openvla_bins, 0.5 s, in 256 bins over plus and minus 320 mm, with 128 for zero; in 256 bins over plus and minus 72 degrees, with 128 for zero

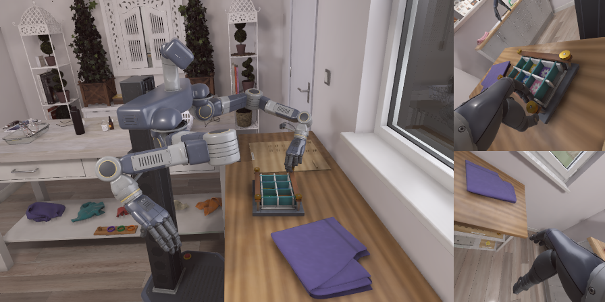R -187 245 853, 6 92 40, 90 13 -42, 96, tips 15 -12 123, 21 106 124, 4 106 125, -13 107 122, -28 104 102. L 305 78 1446, 4 93 37, 53 -33 78, 32, tips 15 -23 124, 24 -70 125, 6 -70 125, -10 -40 63, -21 -40 57. Base. Camera 755, -5 -92 -40

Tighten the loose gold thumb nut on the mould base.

128 128 128 128 128 128 255 128 128 128 128 128 128 128 128 128 128 128 128 128 128 128 128 127 128 124 67 101 85 128 128 128 128 128 128 128 128 128 128 128 129 128 128 128 128 128 128
